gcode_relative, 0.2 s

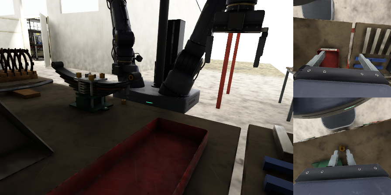R 311 3 61, 0 0 -100, 14 99 0, 25. L 376 424 233, 0 0 -100, 0 100 0, 110. Base. Camera 914 484 258, -82 -49 -28, -53 85 5

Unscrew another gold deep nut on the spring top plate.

T1 G91 G1 X6.2 Y-2.0 Z48.1 A0.0 B0.1 C-19.3 S25.3
